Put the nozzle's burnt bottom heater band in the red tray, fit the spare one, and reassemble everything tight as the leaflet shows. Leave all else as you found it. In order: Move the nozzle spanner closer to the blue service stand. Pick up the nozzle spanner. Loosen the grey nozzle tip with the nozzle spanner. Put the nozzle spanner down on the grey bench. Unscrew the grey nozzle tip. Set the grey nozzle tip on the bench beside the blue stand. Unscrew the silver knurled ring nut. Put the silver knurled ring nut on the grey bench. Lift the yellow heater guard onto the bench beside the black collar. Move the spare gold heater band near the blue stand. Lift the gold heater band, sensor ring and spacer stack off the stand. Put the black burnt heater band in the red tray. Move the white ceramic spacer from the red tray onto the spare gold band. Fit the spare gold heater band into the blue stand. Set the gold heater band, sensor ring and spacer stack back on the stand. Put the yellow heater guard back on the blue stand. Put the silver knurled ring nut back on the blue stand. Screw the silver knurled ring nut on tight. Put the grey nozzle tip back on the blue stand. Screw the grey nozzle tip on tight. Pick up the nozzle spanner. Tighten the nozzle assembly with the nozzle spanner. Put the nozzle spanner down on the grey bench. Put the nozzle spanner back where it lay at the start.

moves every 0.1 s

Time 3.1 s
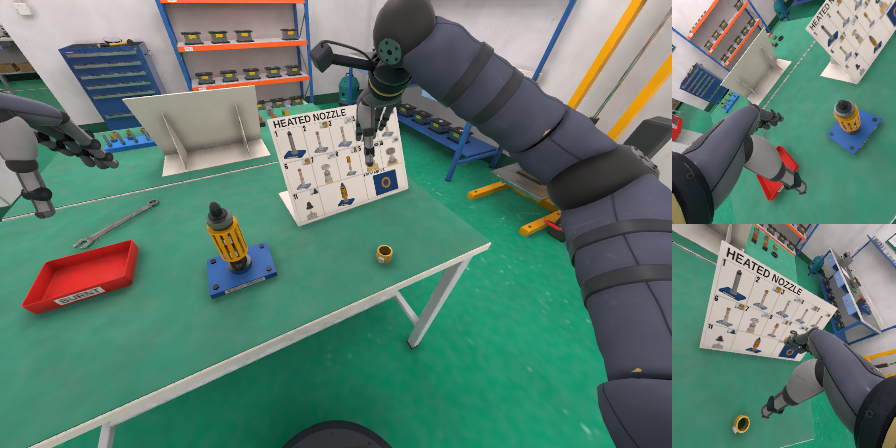C543 R512556368500600500494500600096t515488623i521606624m504606625r487607622l472604602e580543314 L407546320500600500505500400096t515512623i521394624m504394625r487393622l472396602e360543249 E497543

hold
R500498500 L500498500
R500494500e500495500 L500494500e500495500
R500489500e500489500 L500489500e500489499
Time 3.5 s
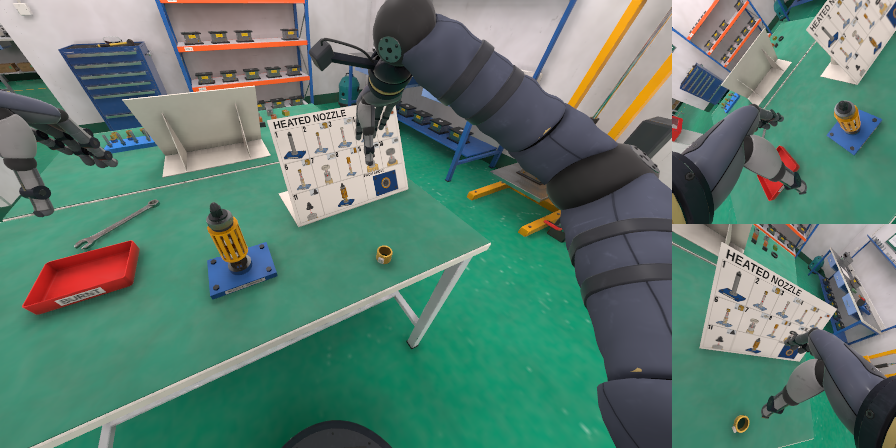C543 R512556368500600500494500600096t515488623i521606624m504606625r487607622l472604602e580543314 L407546320500600500505500400096t515512623i521394624m504394625r487393622l472396602e360543249 E497543

R500483499e500484500 L500484499e500484500
R501479499e500480500 L500479499e500480501
R500475500e500476500 L500475500e501477502
R500476500e499477500 L500475500e501477501
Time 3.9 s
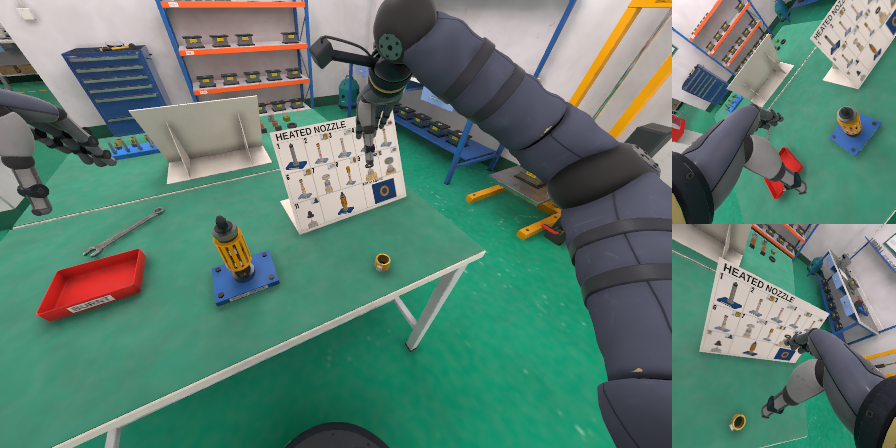C543 R512555368500600500494500600096t515488623i521606624m504606625r487607622l472604602e580543314 L407545320500600500506500400096t515512623i521394624m504394625r487393622l472396602e360544249 E497543

R500478500e499479500 L500478500e501479501
R500481500e500481500 L501481500e500481500
R500480500e500481500 L501481500e500481501
R500481500e500481500 L500481500e500481500
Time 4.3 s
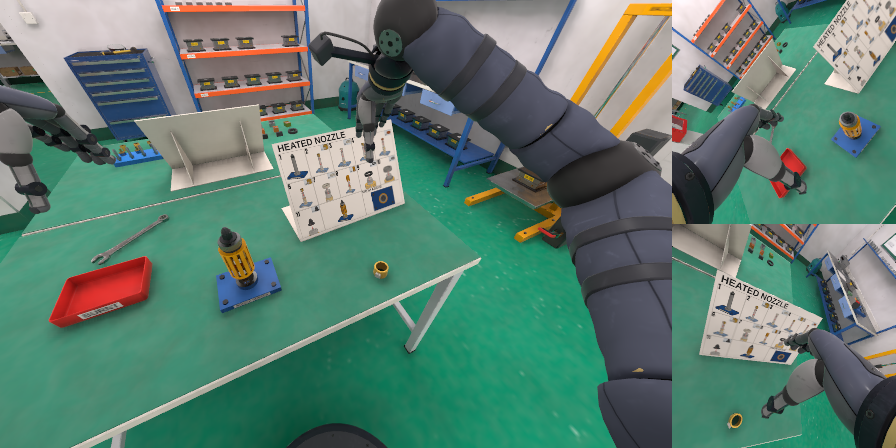C543 R512554368500600500494500600096t515488623i521606624m504606625r487607622l472604602e579543314 L407544320500600500506500400096t515512623i521394624m504394625r487393622l472396602e361543250 E497543

R500481500e500481500 L500481500e500481500
R500482500e501482500 L500481500e500481499
R500482500e501482500 L500481500e500481500
R501480500e500480500 L500480500e500480500
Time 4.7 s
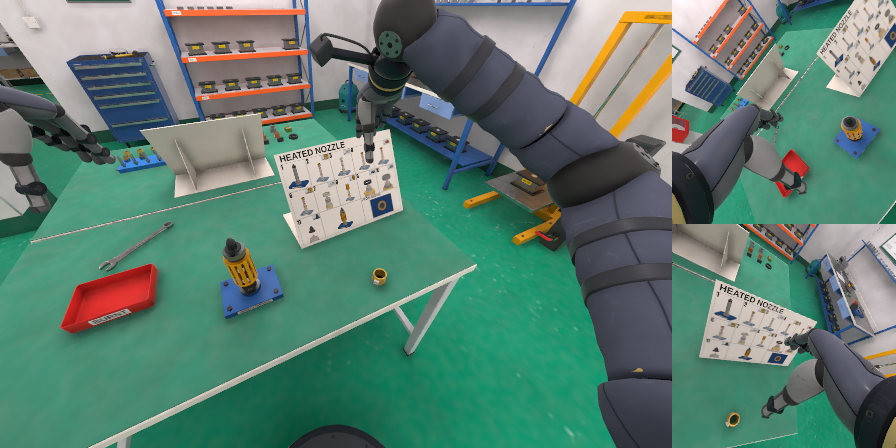C543 R512555368500600500494500600096t515488623i521606624m504606625r487607622l472604602e579543314 L407544320500600500506500400096t515512623i521394624m504394625r487393622l472396602e361543250 E497543

R501480500e500480500 L500481499e500480500
R500479499e500480500 L500480499e500480500
R500479499e500479500 L500479500e500479500
R500479500e500479500 L500479500e500479500
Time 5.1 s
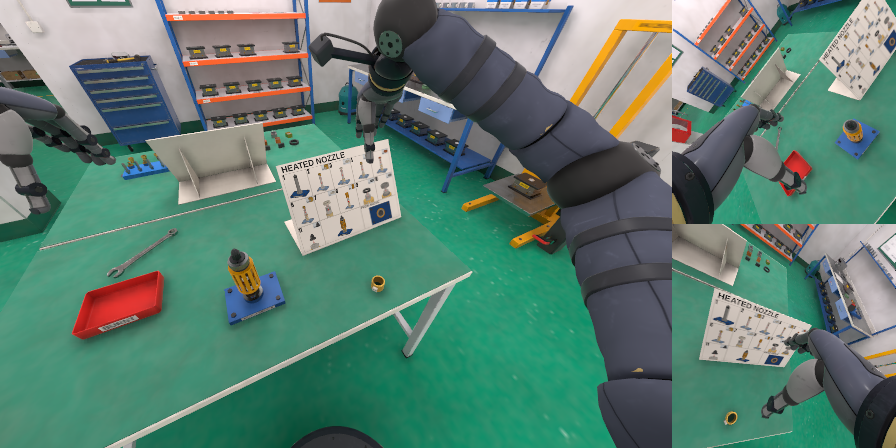C543 R512554368500600500494500600096t515488623i521606624m504606625r487607622l472604602e580543314 L407544320500600500506500400096t515512623i521394624m504394625r487393622l472396602e361543250 E497543

R500479500e500479500 L501479500e500479500
R500479500e500479500 L501479500e500479500
R500479500e500479500 L500479500e500479500
R500480500e500479500 L500479500e500479500
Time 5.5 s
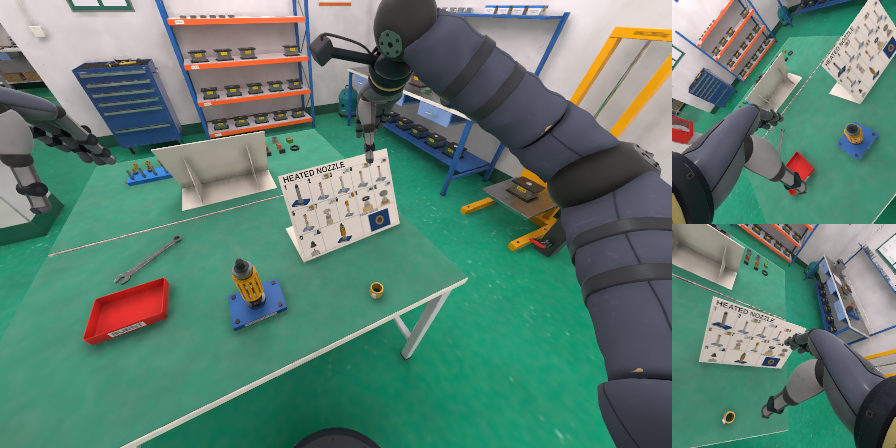C543 R512554368500600500494500600096t515488623i521606624m504606625r487607622l472604602e579543314 L407545320500600500506500400096t515512623i521394624m504394625r487393622l472396602e361543250 E497543

R500481500e501480500 L500481500e500480499
R500484500e501482500 L500484500e499481498
R500489500e502487500 L500489499e499486497
L500495499
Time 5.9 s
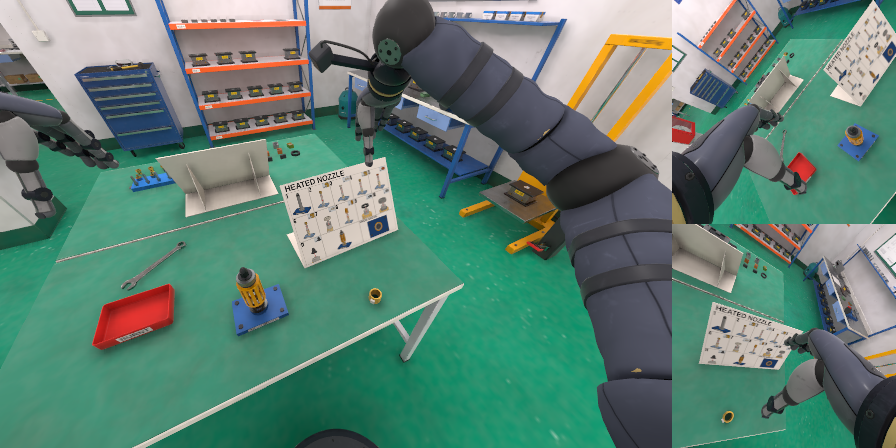C543 R512556368500600500494500600096t515488623i521606624m504606625r487607622l472604602e580543314 L407546320500600500505500400096t515512623i521394624m504394625r487393622l472396602e360543249 E497543

R501499500 L500499500
hold
hold
hold
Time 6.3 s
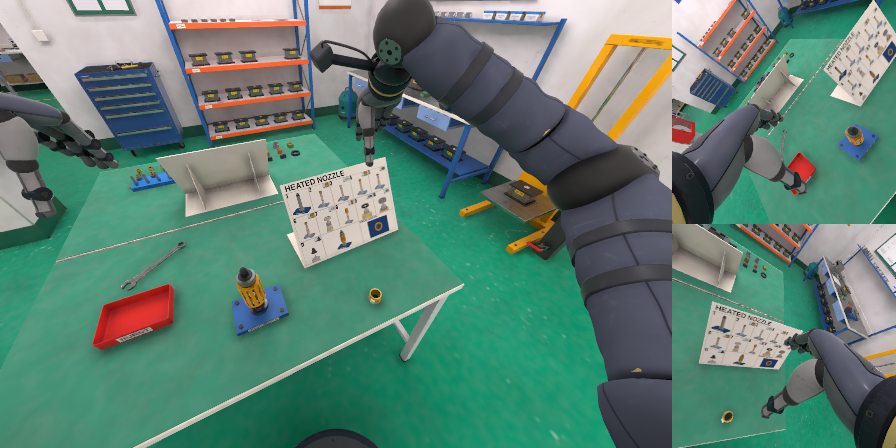C543 R512556368500600500494500600096t515488623i521606624m504606625r487607622l472604602e580543314 L407546320500600500505500400096t515512623i521394624m504394625r487393622l472396602e360543249 E497543

R508507492500497500500 L506512501500504500500
R516517485500493500500 L513526504500508500500
R524525480500491500500 L520537507500511500500
R528529477500489500500 L524543509500513500500
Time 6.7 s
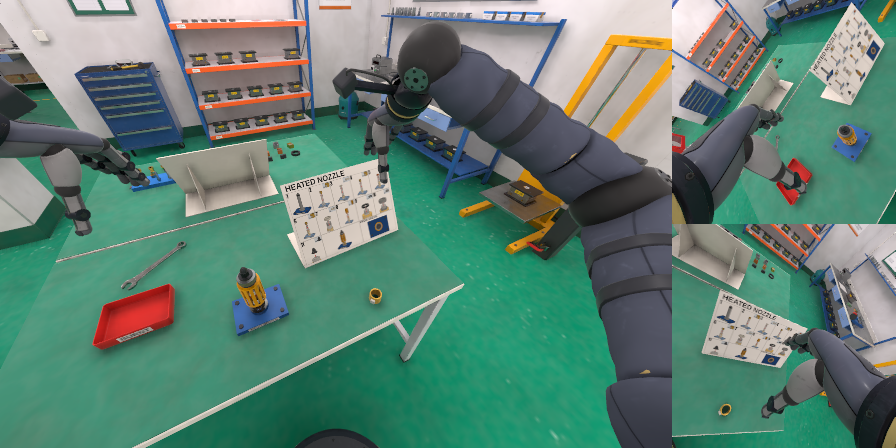C543 R519564362500600500484500599096t515488623i521606624m504606625r487607622l472604602e589548311 L413558322500600500493500400096t515512623i521394624m504394625r487393622l472396602e360546248 E497543

R531532475500488500500 L524547509500514500500
R531532474500487500500 L523549509500514500500
R530532473499487500500 L524549508501515500500
R530532473499488500500 L524548508501515500500
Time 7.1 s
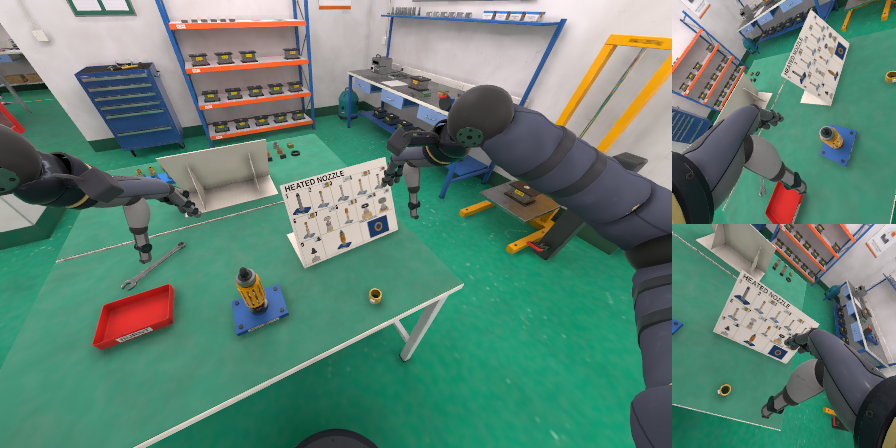C543 R532578351500600501466500594096t515488623i521606624m504606625r487607622l472604602e607559299 L423579326499600500472500404096t515512623i521394624m504394625r487393622l472396602e359551249 E497543

R531532474499488501500 L522544508500513499500e502507509
R531532475499488500500 L520540508500512499500e502504509
R528530477500489500500 L515531506501509500500e502505509
R524526479500490500500 L510521504501506500500
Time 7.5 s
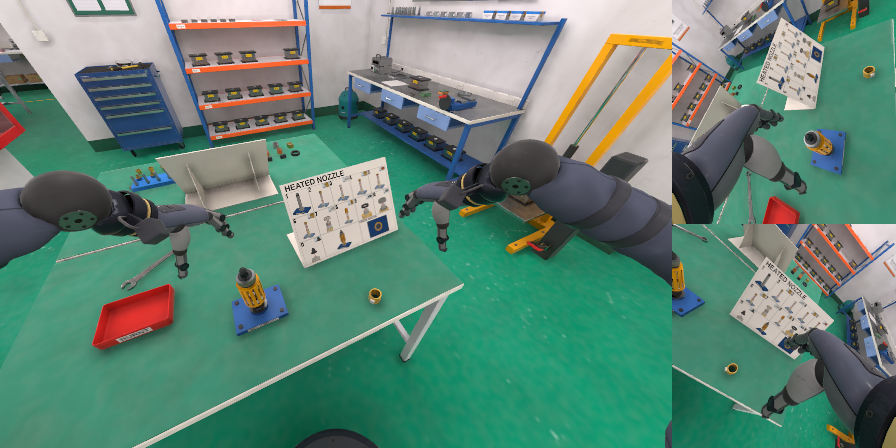C543 R544591340500600501451499587096t515488623i521606624m504606625r487607622l472604602e622564280 L431595329500600500457500410096t515512623i521394624m504394625r487393622l472396602e360553253 E497543

R518519484500492500500 L505510502
R512513489499495500500 L501503501500501500500
R506506495 L500500500
R502502498500499500500
